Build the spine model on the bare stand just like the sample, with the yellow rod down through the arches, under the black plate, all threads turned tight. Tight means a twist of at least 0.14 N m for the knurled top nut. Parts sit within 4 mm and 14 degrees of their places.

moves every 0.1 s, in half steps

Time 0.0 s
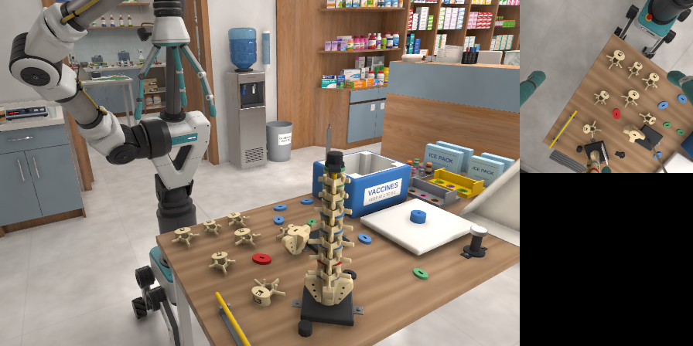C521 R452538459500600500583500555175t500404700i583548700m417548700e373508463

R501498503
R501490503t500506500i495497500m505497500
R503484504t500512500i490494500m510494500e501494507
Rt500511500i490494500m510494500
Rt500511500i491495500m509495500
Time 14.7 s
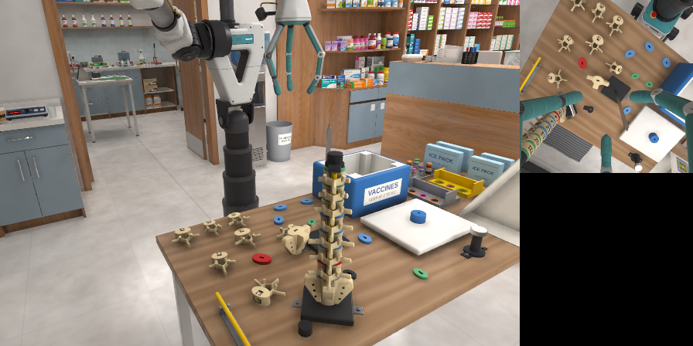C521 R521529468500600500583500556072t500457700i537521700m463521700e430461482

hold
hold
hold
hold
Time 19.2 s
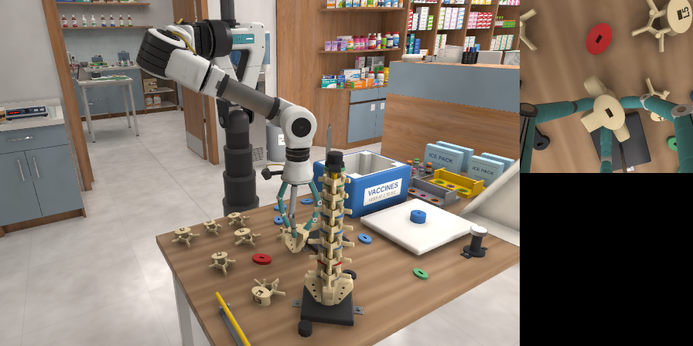C521 R523620457500600500529500596038t500476699i523514700m478512700e442506474

R490378493500504500500
R484364488500506500500
R477356482500508500500
R476354484499508502500e462432506
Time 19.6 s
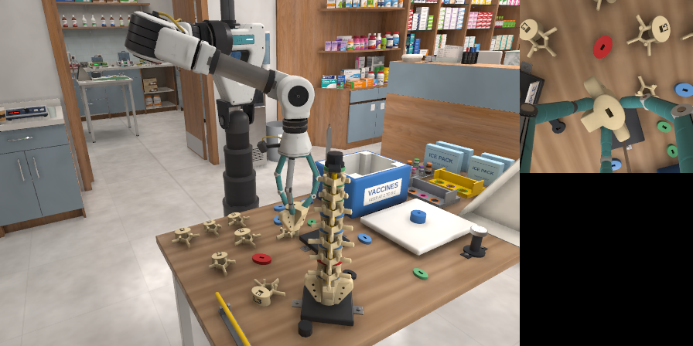C521 R521600455500600500532500595038t500476699i523514700m478512700e436496474

R480352486499510502500e470432508
R489350490501510503500e480430510
R500350496502510501500e486436511
R513350504502510501500e501438512
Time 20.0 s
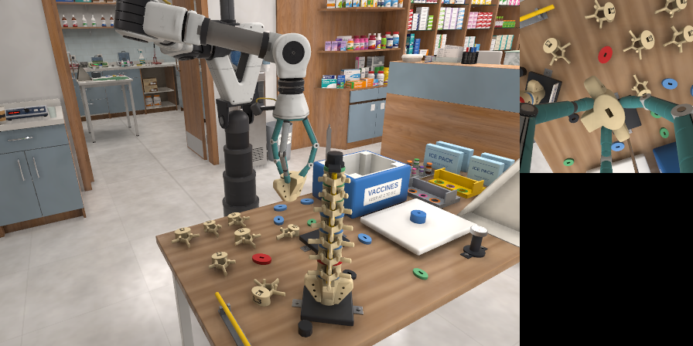C521 R519577453500600500537500593038t500476699i523513700m478512700e431484475

R524352514500510500500e512438512
R538356523500510500500e527438513
R549360528500510500500t500506499m510496497e540438515
R560366536499510502500e554440517
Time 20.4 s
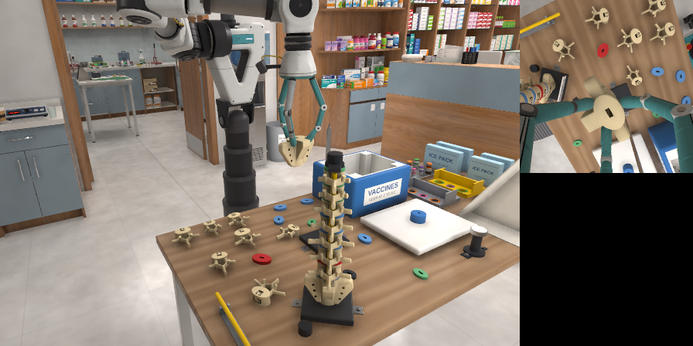C521 R524555455500600500542500591038t500476699i523513700m479512700e434474477

R570372543499510502500e564442520
R577378548500510500500e571444523
R580382550500510500500e576446526
R582384551500510500500e581448530
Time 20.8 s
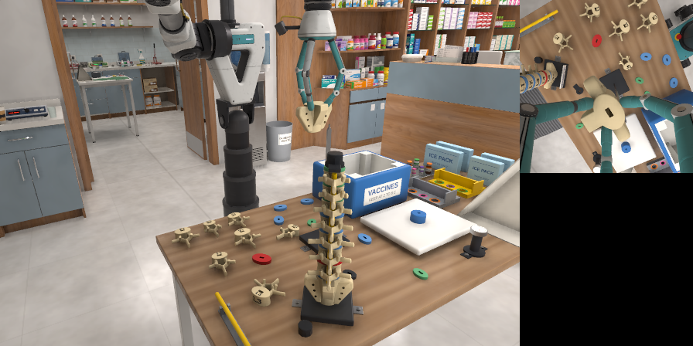C521 R535535461500600500547500588038t500475699i523513700m479513699e445465481

R580392550500508500500e580452532
R568422544500508500500
R552456534
R530482521
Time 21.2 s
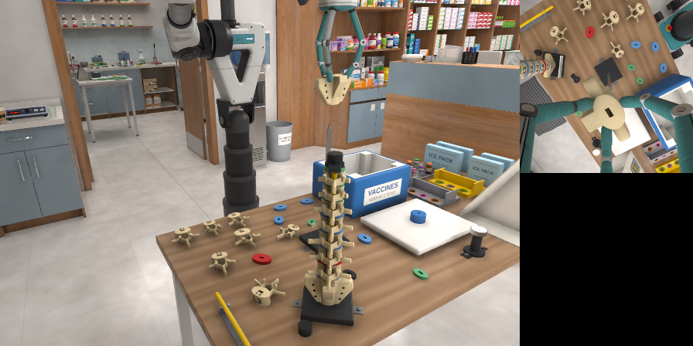C521 R546522468500600500551500586038t500475699i523513700m479513699e457458486

R514492511
hold
hold
hold
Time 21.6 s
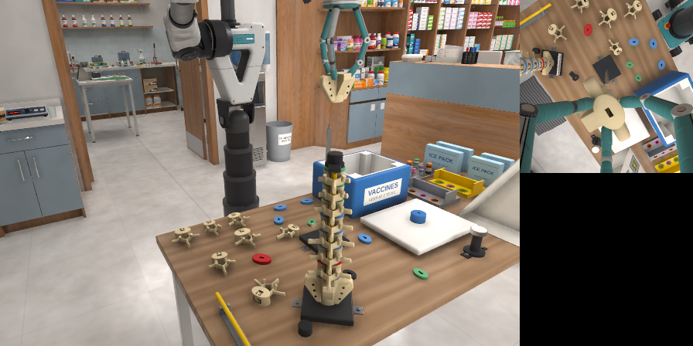C521 R548521469500600500551500586038t500475699i523513700m479513699e458458486

R501496503
R499500502
R490512502501502503500
R482528500500504504500
R479544501501504507500
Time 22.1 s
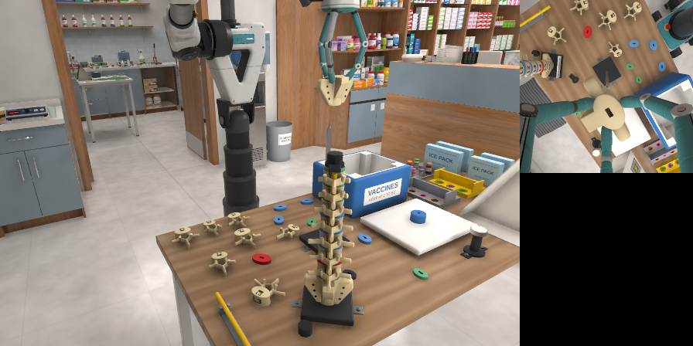C521 R546524469498600500552501585038t500475699i523513700m479513699e458459486

R486554502e492522489
R492556503e496522489
R496554503e496522489
R498548504e496522489
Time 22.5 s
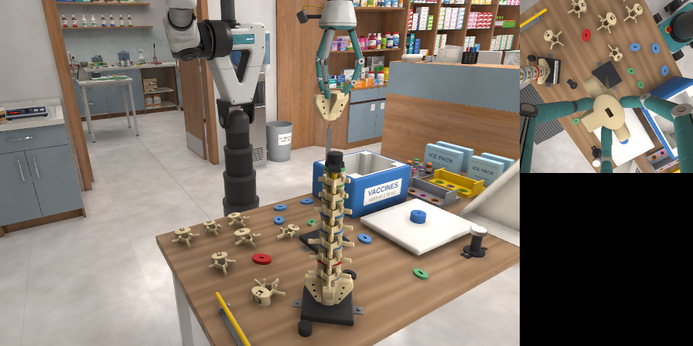C521 R545532468496600501553501585038t500475699i523513700m479513699e457462484

R500542504e495520491
R500540504
R500544504
R501560503
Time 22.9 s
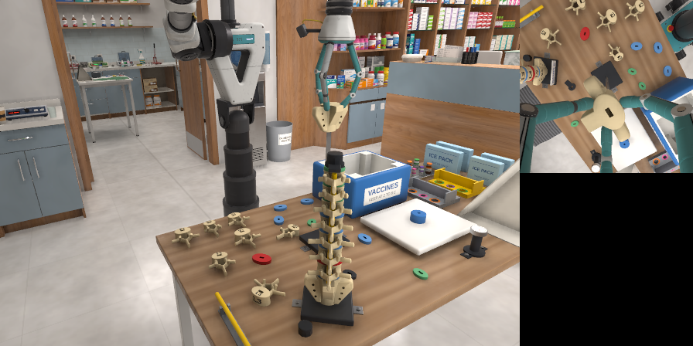C521 R545541469496600500553501585038t500475699i523513700m479513699e456465483

R501578503498500499500i489495497m509497498
R500592504489500495500e485536484
R498598508480500490500e476532484
R495600511472500484500e463528484
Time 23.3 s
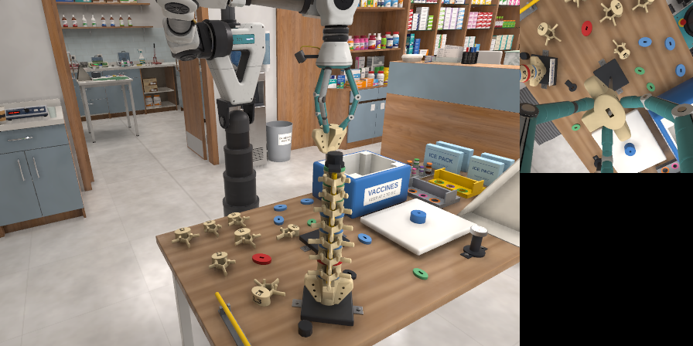C521 R545556468499600494553505584038t500476699i523514700m479514700e455470480

R494602513466500479500e461532484
R493604514462500477500e468538484
R495606515462500477500e472542484
R497608516469498481500
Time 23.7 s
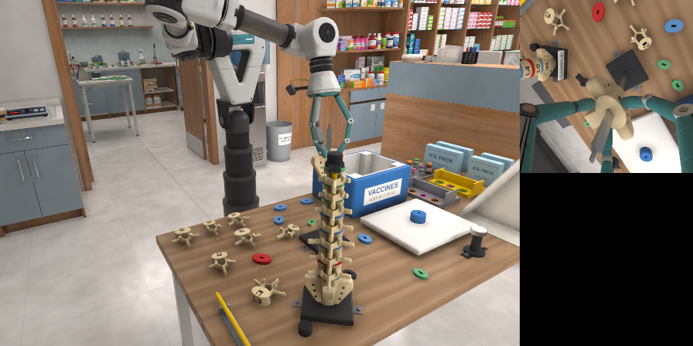C521 R544573468510596475555516582038t500477699i524515700m479513700e450475478

R498616513480498486500
R500626509488498492500t500503499i489493497m508495497
R500636504t500502499i489493497
R501640503i489494497m506497498e524586492
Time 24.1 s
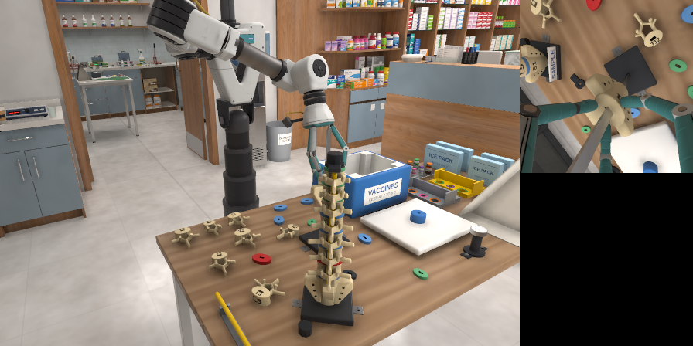C521 R545590469514594469555519581033t500480698i524514700m482509699e451487476

R499640502m506499498e522588495
R501626503e521578499
R500608504
R499580502
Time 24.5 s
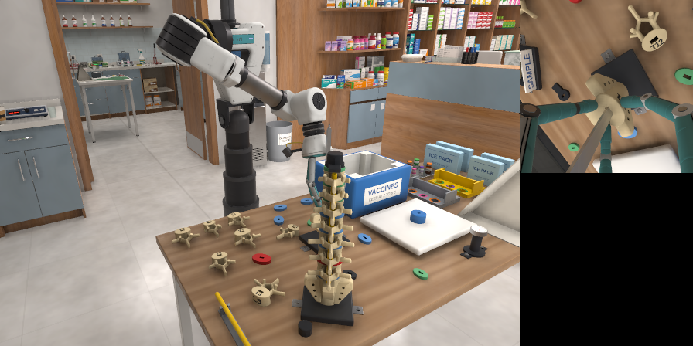C521 R544613469514594468555519581032t500481698i524513700m481510698e455499475

R498558504m506500498
R499534502m506498498
hold
hold
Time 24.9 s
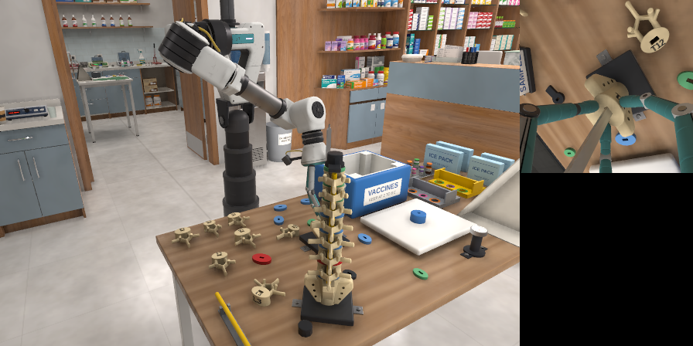C521 R545617469515593467555520581031t500482697i524512699m482509698e456504476

hold
R500512500t500500501i490495498m505498499
R500508500t500493502i496499499m499502500
R498496504t500481502i508506500m487509501
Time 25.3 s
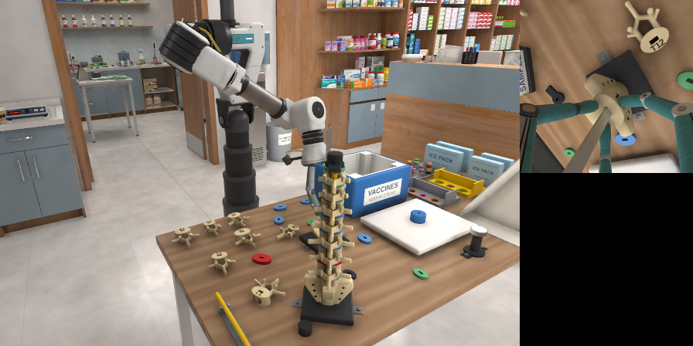C521 R545617469515593467555520581031t500481697i524512699m482509698e457504476

R492480512t500473502i516511500m479514501
R479466539t500479501i517511500m481512501
R463456569503506499500i509506500e469474494
R446470589508518497500e465488494
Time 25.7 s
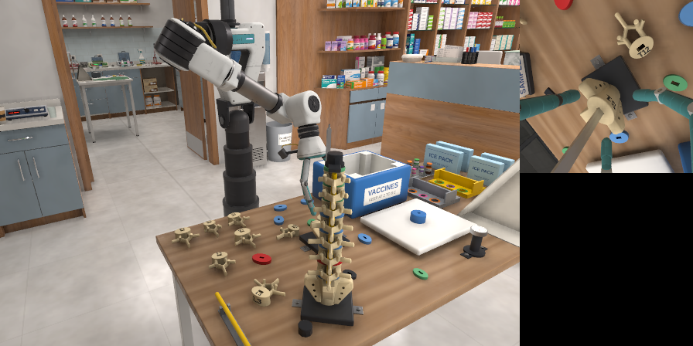C521 R542614474515594468555519581080t500454699i540523699m460523699e454502475

R433486592516536494500e454502494
R428504581523552493500
R429514566528564493500
R429520555529572494500
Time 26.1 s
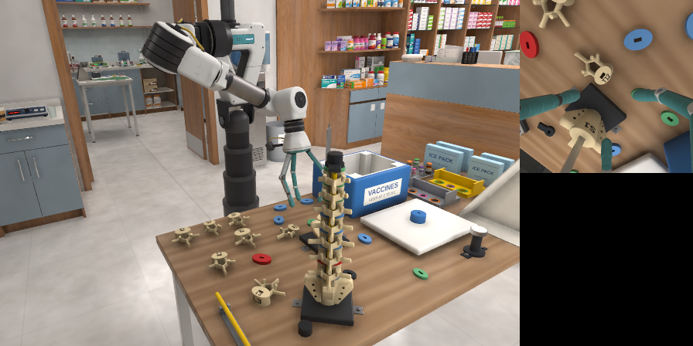C521 R531613487511596475574509567081t500453699i540524699m460524699e447503474

R430524548531576495500
R431526547529578499500
R431526547529578500500e441530503
R431530547527578504500e447526504
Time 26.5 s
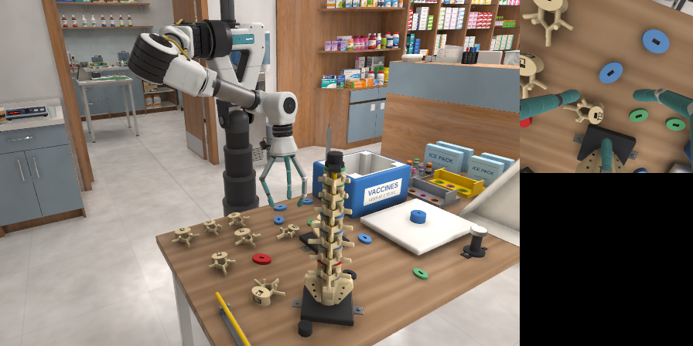C521 R519618495505599488595499531081t500453699i540524699m460524699e437509474

R436536545524574505500
R450546534520558505500
R466552524513538504500
R482542514
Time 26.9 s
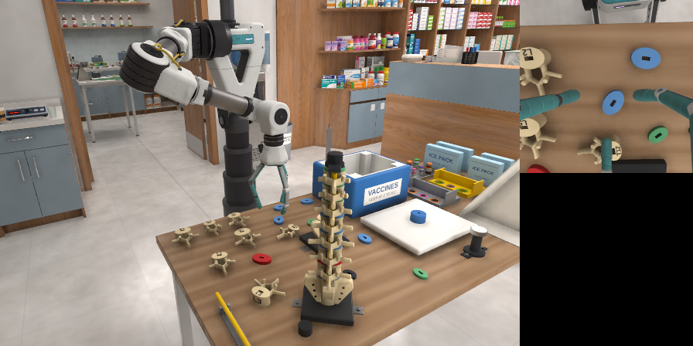C521 R510626501500600499600500495081t500453699i540524699m460524699e431515475

hold
hold
hold
hold
hold
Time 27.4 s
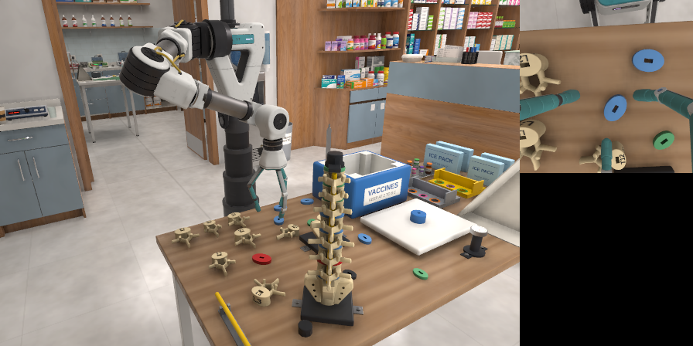C521 R509628502500600500600500493081t500453699i540524699m460524699e431517475

R502514501t500506500i495497500m505497500
R502530501t500511500i491494500m510494500
R502544501500498500500t500512500i490494500m510494500
R502546501t500512500i490494500m510494500
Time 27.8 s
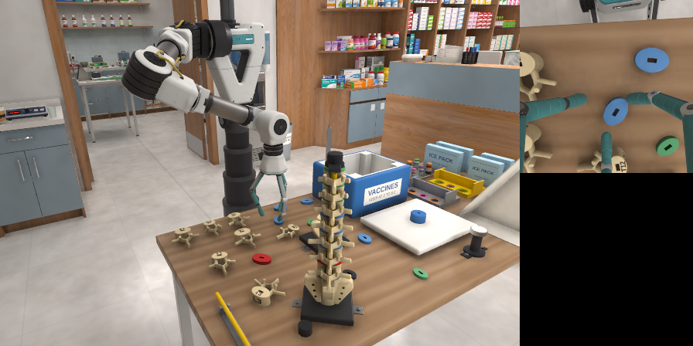C521 R509633502500600500600500494057t500466699i531518699m470518699e432519475

R502538501t500502500i498499500m502498500
R502526501t500505499i493496499m508495499
R501514503t500501500i499500500m501500500
Rt500505499i494497499m506497499
